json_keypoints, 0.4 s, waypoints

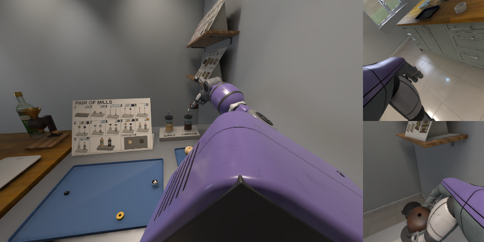R 258 -867 1120, 62 -16 -77, -26 -97 0, 32, tips 14 14 124, 15 76 125, 6 45 63, -10 43 56. L 328 498 1136, 0 0 -100, -100 0 0, 96, tips 15 12 123, 21 -106 124, 4 -106 125, -13 -107 122. Base. Head -73 24. Camera 111 -89 1354, 26 -88 -40, -96 -29 0
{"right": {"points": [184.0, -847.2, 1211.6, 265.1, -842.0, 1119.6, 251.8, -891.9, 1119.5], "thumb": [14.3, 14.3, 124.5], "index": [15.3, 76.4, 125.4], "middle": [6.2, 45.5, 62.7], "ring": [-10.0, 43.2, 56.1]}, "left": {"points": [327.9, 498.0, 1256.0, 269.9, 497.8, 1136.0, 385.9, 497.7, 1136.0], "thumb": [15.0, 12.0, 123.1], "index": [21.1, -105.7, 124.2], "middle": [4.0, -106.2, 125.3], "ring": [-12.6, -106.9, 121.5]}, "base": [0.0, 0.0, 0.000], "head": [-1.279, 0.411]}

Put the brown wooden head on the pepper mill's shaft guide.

{"right": {"points": [188.9, -866.4, 1211.6, 267.8, -869.8, 1119.4, 257.8, -905.1, 1119.4], "thumb": [15.3, 28.3, 122.5], "index": [16.3, 61.6, 122.6]}, "left": {"points": [327.8, 498.0, 1255.9, 269.8, 497.8, 1135.9, 385.8, 497.8, 1136.0]}}
